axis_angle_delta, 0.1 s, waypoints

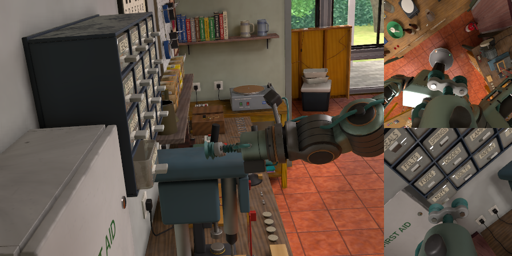R 575 -558 1409, 60 -80 -11, -76 -51 -41, 40. L 384 -57 1532, 0 0 -100, 0 -100 0, 40. Camera 1064 -27 1700, -61 -72 -32, -74 67 -8

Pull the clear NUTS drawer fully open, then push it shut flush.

right position: 1.7 -1.0 -0.6; rotation: -0.74 0.14 0.66 14.1
left position: 0.0 -0.1 0.0
